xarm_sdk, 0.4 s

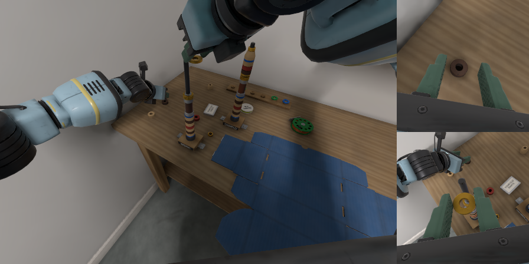R 526 -35 1134, 69 33 -65, 45 -89 1, 29. L 786 97 864, 73 -24 -64, -31 -95 0, 43. Base. Head -6 49. Camera 208 -8 1258, 66 -7 -75, -10 -99 0
right.set_servo_cartesian([525.9, -35.0, 1133.7, 179.1, -49.7, 27.3])
right.set_gripper_position(225)
left.set_servo_cartesian([785.9, 96.7, 864.3, -179.6, -49.9, -18.4])
left.set_gripper_position(332)
base.move(0.0, 0.0, 0.0)
head.move(-5.8, 48.7)

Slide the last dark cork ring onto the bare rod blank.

right.set_servo_cartesian([540.7, -27.6, 1132.6, 179.1, -49.7, 27.3])
right.set_gripper_position(198)
left.set_servo_cartesian([793.1, 94.6, 852.8, -179.6, -49.9, -18.4])
head.move(-5.8, 48.6)
